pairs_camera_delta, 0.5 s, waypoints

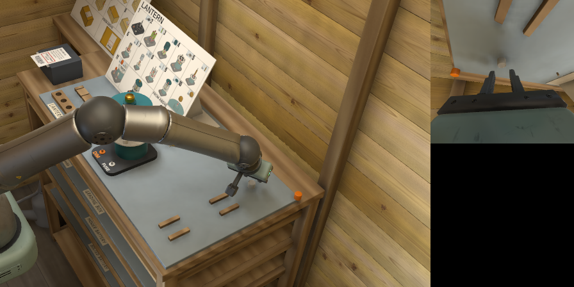R 107 89 1491, 17 31 94, -90 -35 27, 32. Camera 1100, 8 -75 -66

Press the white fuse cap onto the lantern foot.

position x=-2 y=+3 z=+4 rotation rx=+0.0 ry=+0.0 rz=+0.0
